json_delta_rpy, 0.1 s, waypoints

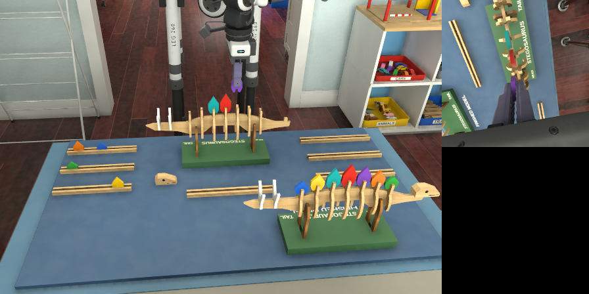R 621 26 265, 0 0 -100, -100 -1 0, 5. Base. Camera 1569 -99 739, -81 7 -59, 8 100 1

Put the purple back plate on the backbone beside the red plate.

{"arm": {"position": {"x": -1.7, "y": 4.2, "z": -36.0}, "rotation": {"roll": -0.1, "pitch": 0.0, "yaw": -0.5}, "grip": 0.00}, "base": {"forward": 0.0, "left": -0.4, "turn_left": 0.0}}
